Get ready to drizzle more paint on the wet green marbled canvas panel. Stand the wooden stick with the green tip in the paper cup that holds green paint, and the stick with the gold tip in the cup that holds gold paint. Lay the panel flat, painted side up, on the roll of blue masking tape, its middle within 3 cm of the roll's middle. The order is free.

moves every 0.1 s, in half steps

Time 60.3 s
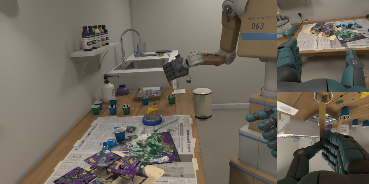C516 R542586648445543572420500440000t500489680i543506683m514506683r486506683l457506683e641566653 L584585418410542511516508598156t500597680i543407683m514407683r486407683l457407683e711561459

R506496504500502502500
hold
hold
hold
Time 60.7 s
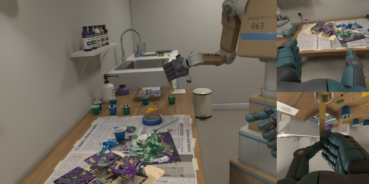C516 R542586648446542572420500440000t500489680i543506683m514506683r486506683l457506683e641566653 L584585418410542511516508598156t500597680i543407683m514407683r486407683l457407683e711561459

hold
R498500502
R496500502
hold
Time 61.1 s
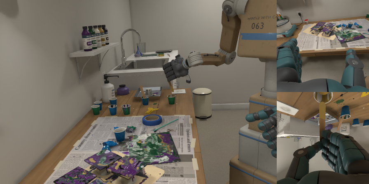C516 R541586648446542572420500440000t500489680i543506683m514506683r486506683l457506683e641566653 L584585418410542511516508598156t500597680i543407683m514407683r486407683l457407683e711561459

hold
hold
R496504510
R489514518
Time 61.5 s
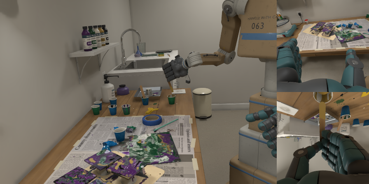C516 R540587650446542572420500440000t500489680i543506683m514506683r486506683l457506683e640565654 L584585418410542511516508598156t500597680i543407683m514407683r486407683l457407683e711561459

R487528519
R489540518
R496548510
R504550500
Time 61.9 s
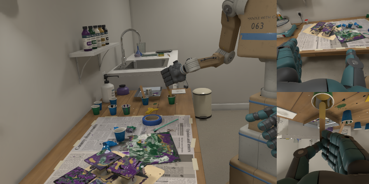C516 R538597652446542573420500440000t500489680i543506683m514506683r486506683l457506683e640565654 L584585418410542511516509598156t500597680i543407683m514407683r486407683l457407683e711561459

R506544494
R506536494500498500500
R504526496
R504518498
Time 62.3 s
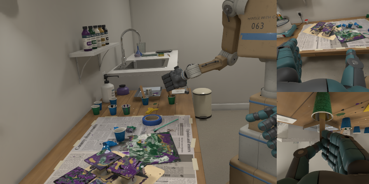C516 R539605651445542572420500440000t500489680i543506683m514506683r486506683l457506683e643568649 L584585418410542511516508598156t500597680i543407683m514407683r486407683l457407683e711561459

hold
hold
hold
hold
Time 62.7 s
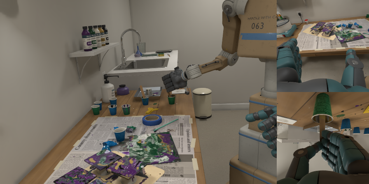C516 R539606651445542572420500440000t500489680i543506683m514506683r486506683l457506683e644568649 L584585418410542511516508598156t500597680i543407683m514407683r486407683l457407683e711561459

hold
hold
hold
hold
